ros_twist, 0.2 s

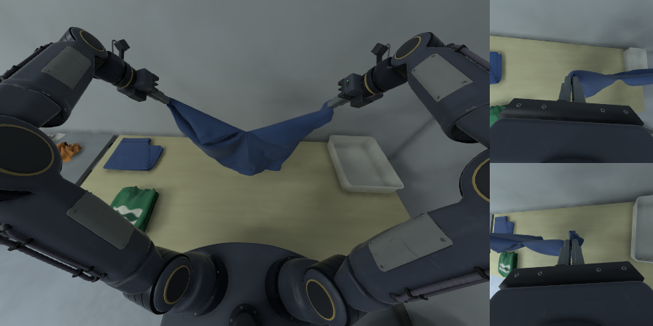R 557 -267 513, 51 31 -80, 15 -95 -27, 3. L 556 310 513, 50 -33 -80, -15 -94 30, 4. Base. Head 3 52. Camera 48 4 825, 61 3 -79, 5 -100 0

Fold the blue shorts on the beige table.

right_twist: {linear: {x: 0.104, y: -0.026, z: -0.055}, angular: {x: 0.02, y: -0.11, z: -0.02}}
right_gripper: {position: 0.000}
left_twist: {linear: {x: 0.103, y: -0.029, z: -0.052}, angular: {x: 0.04, y: -0.16, z: 0.06}}
left_gripper: {position: 0.003}
cmd_vel: {linear: {x: 0.000, y: 0.000}, angular: {z: 0.00}}
head: {pan: 0.00, tilt: 0.00}
